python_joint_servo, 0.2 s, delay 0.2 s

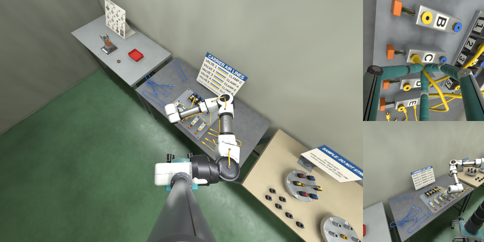R joints 83 17 -113 115 65 -97 163, 488 -65 99, 23 -42 -88, 44 -76 48, 3, tips 0 -8 198, 5 5 201, -5 5 201. Torso joints 504. Base. Head -2 69. Camera 29 -6 1143, 36 -1 -93, -4 -100 0
arm.servo_j([1.456, 0.302, -1.981, 1.998, 1.126, -1.699, 2.838])
arm.gripper.move(0.003)
arm.move_thumb(0.000, -0.008, 0.198)
arm.move_index(0.005, 0.005, 0.201)
arm.move_middle(-0.005, 0.005, 0.201)
torso.move(0.504)
base.move(0.000, 0.000, 0.000)
head.move(-0.037, 1.200)

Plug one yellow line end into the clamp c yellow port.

arm.servo_j([1.462, 0.303, -1.972, 2.002, 1.140, -1.705, 2.835])
arm.gripper.move(0.001)
arm.move_thumb(0.000, -0.005, 0.197)
arm.move_index(-0.007, -0.004, 0.196)
arm.move_middle(0.007, -0.004, 0.196)
